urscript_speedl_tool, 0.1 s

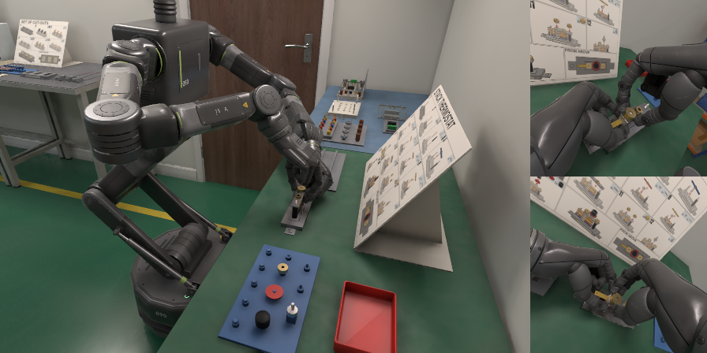R 94 425 697, -1 100 1, 92 1 -40, 15, tips 8 32 124, 24 59 125, 7 65 127, -10 41 58, -22 41 52. L 98 457 698, -55 47 -69, -78 0 62, 5, tips 16 -32 124, 15 -61 125, 7 -44 65, -10 -42 57, -21 -41 52. Base. Camera 491, 1 50 87, 100 -1 0

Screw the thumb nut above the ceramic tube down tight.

speedl(in_tool([0.002, 0.003, 0.004, -0.03, 0.02, -1.35]), a=5) # right
rq_move(222) # right
set_thumb([0.070, 0.026, 0.012]) # right
set_index([0.000, 0.000, 0.000]) # right
set_middle([-0.010, -0.081, -0.010]) # right
set_ring([0.008, -0.006, 0.086]) # right
set_little([0.002, -0.024, 0.075]) # right
speedl(in_tool([0.000, 0.000, 0.000, 0.00, 0.00, 0.00]), a=5) # left
rq_move(255) # left
set_thumb([0.000, 0.000, 0.000]) # left
set_index([0.000, 0.000, 0.000]) # left
set_middle([0.000, 0.000, 0.000]) # left
set_ring([0.000, 0.000, 0.000]) # left
set_little([0.000, 0.000, 0.000]) # left
set_base([0.000, 0.000, 0.00])
